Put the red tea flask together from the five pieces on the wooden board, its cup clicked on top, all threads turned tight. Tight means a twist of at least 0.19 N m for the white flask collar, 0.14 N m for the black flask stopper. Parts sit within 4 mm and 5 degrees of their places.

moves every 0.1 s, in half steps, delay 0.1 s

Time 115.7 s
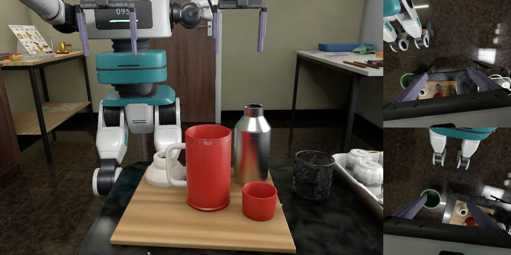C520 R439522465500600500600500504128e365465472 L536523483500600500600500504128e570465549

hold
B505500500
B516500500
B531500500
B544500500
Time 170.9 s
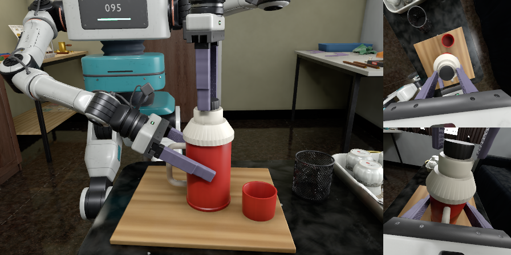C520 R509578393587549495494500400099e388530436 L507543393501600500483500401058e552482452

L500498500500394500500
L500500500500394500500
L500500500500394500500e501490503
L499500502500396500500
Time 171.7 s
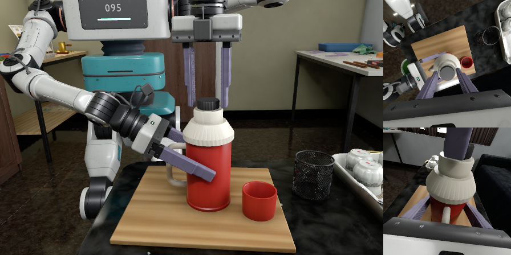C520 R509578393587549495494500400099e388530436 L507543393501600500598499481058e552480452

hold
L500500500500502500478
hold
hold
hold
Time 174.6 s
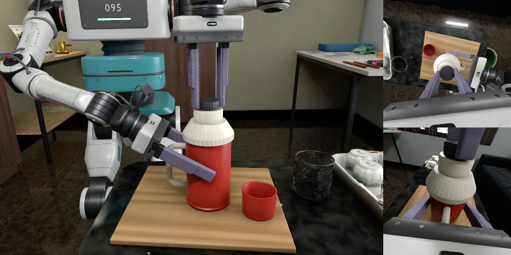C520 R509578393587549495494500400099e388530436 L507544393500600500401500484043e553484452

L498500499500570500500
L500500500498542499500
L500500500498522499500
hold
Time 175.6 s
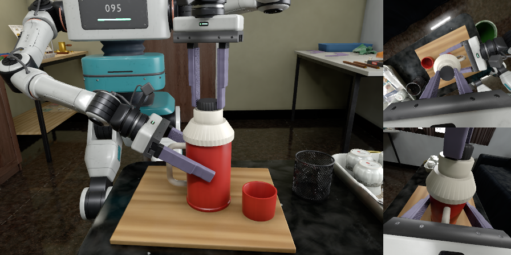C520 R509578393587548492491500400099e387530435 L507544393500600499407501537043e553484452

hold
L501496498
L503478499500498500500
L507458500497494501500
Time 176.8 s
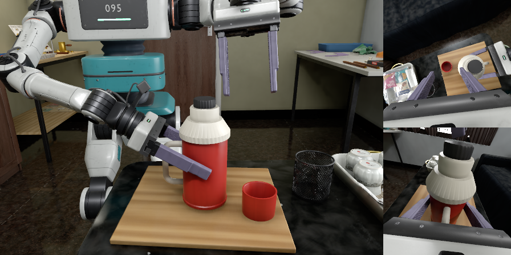C520 R507576393587549495494500400099e384529435 L530539390502591459402511519082e571487478

R475498503 L522582484454488509500
R477500502 L513578484457490508504
R484502502 L505572484460492507500
R493504500 L499566487464492508500
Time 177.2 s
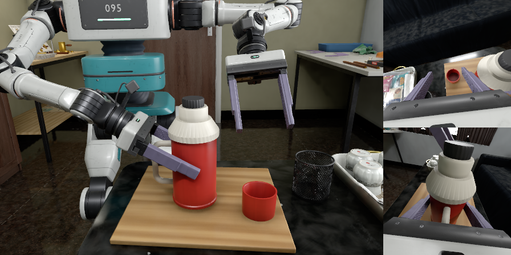C520 R501576393587549495494500400099e378529435 L536557386504572431401510505092e576495494

R497506501 L496562488467494507500
L494560487467494507500
R500500500 L493560486466494509500
L490552489471496508500
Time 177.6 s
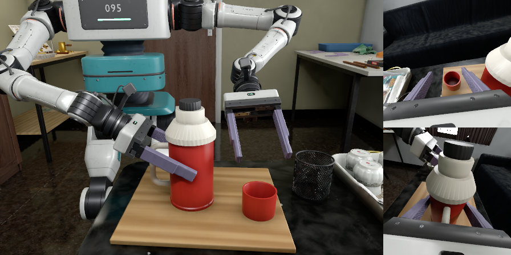C520 R500578394587549495494500400099e378530435 L536571384504552415400505498092e575502493

L490536494482500505500
L493520496492500502500
L497508498
hold
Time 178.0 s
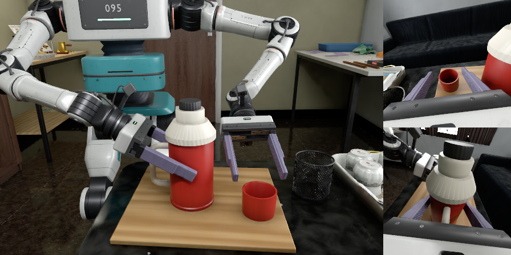C520 R500578394587549495494500400099e378530435 L534580382504539408400501496092e572510489

L501500498500500500500
hold
hold
L500518488
L499536476
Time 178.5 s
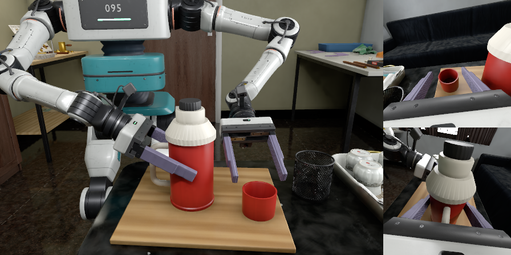C520 R500578394587549495494500400099e378530435 L534581382504539408400501496092e572510489

L501542469
L501542469
L500542471
L502536475
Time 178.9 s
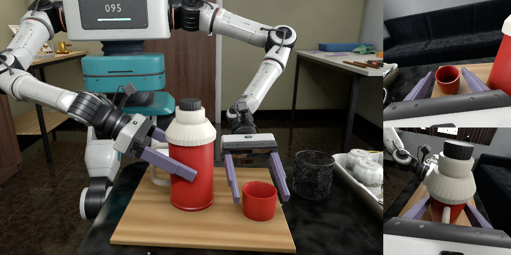C520 R500578394587549495494500400099e378530435 L534591375504539408400501496092e569516483

L503520485
hold
hold
L500500500500500500468
hold
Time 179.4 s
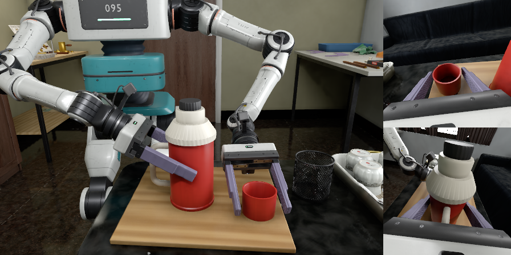C520 R500578394587549495494500400099e378530435 L534594372504539408400501496092e566520480

hold
hold
hold
hold
hold
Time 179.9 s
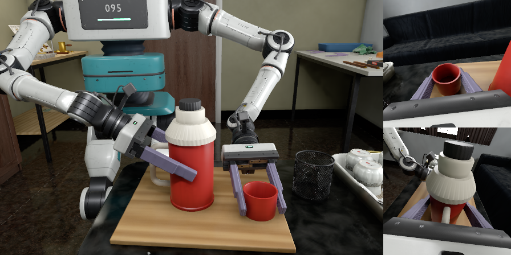C520 R500578394587549495494500400099e378530435 L534594372504539408400501496070e566520480

hold
L497468501498508489500
L496436500493518474500
L494426498488530456500
L490430501482540443500
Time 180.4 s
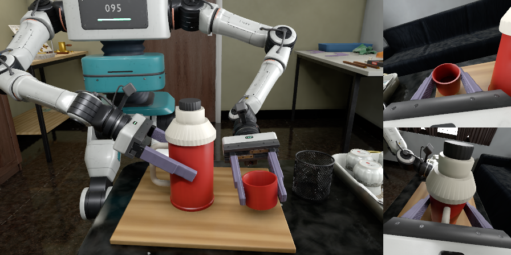C520 R500578394587548495494500400099e378530435 L533586372500535406401515506070e568516482

L489432502476542437500
L486434503475542436500
L483436504472540437500
L482436503467536436500
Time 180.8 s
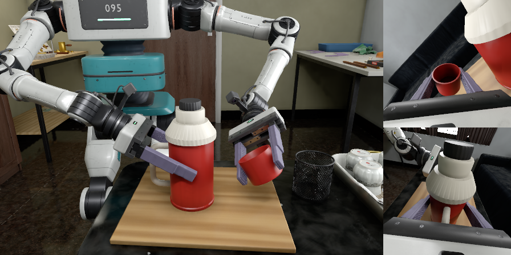C520 R500578394587549495494500400099e378530435 L530571373484523404426562527070e572510487

L479436503465534437500
L477436506462532437500
L475436510459530438500
L471436512456528439500
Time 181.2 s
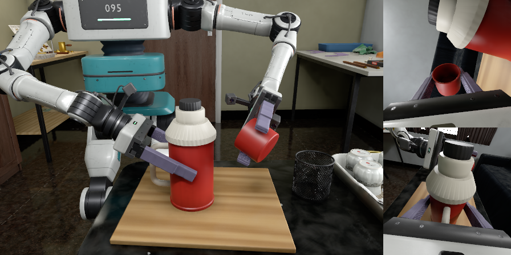C520 R500578394587549495494500400099e378530435 L526557374467509406472594518070e574506491

L468438513451526440500
L464440515449524443500e500490496
L459440516446520444500
L456442517443518444500
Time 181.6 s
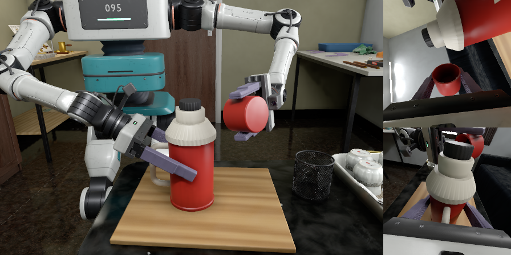C520 R500578394587549495494500400099e378530435 L519543377450494413518597482070e574504492

L454448520441516448500
L450450522438512453500
L445454526435508456500
L441462529433506457500
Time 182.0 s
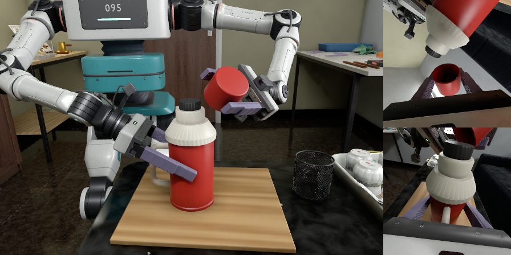C520 R500578394587549495494500400099e378530435 L508531381436479426548564440070e574504490

L437472528431504460500
L437486528432500466500e483526463
L452504524446498477500
L466518516464498486500
